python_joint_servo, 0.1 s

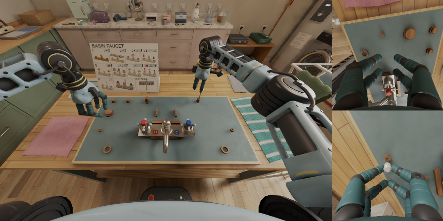R joints 88 20 -82 48 -97 95 52, 620 -184 125, 0 -1 -100, -91 41 0, 10, tips 18 -13 130, 19 13 130, -19 6 128, -19 -6 128. L joints 106 70 -96 116 -81 95 38, 421 282 174, 1 -1 -100, 99 -15 1, 24, tips 19 20 131, 19 -20 131, -19 -20 131, -19 20 131. Torso joints 701. Base. Head 0 51. Camera 130 1 535, 63 0 -78, 0 -100 0
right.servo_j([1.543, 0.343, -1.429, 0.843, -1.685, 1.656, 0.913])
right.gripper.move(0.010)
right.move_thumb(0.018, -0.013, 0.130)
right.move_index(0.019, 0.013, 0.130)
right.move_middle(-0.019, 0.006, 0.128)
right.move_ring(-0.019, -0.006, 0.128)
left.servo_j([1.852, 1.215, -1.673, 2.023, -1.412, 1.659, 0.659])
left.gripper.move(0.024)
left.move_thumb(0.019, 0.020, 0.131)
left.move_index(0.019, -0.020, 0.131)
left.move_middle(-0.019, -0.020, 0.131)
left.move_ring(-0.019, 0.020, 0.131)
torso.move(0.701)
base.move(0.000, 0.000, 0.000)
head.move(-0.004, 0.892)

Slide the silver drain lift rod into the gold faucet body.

right.servo_j([1.555, 0.337, -1.427, 0.833, -1.683, 1.667, 0.910])
right.gripper.move(0.000)
right.move_thumb(0.018, -0.004, 0.126)
right.move_index(0.019, -0.001, 0.124)
right.move_middle(-0.019, -0.001, 0.124)
right.move_ring(-0.019, 0.001, 0.124)
left.move_index(0.019, -0.019, 0.131)
left.move_middle(-0.019, -0.019, 0.131)
